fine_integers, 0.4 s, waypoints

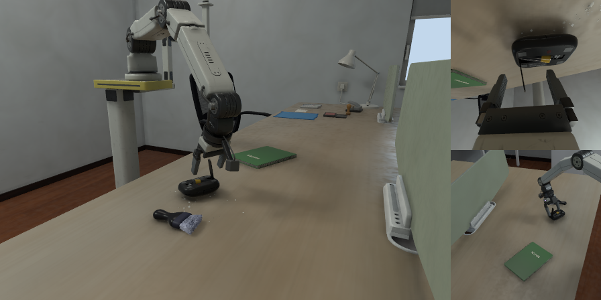R 531 -261 820, -38 25 -89, -50 -87 -3, 68. Camera 885 -887 1071, -42 86 -28, 90 44 1
53142,-26055,82030,-28203,7380,6647,6800

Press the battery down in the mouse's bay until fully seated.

53289,-26005,82124,-27856,7158,7161,6800
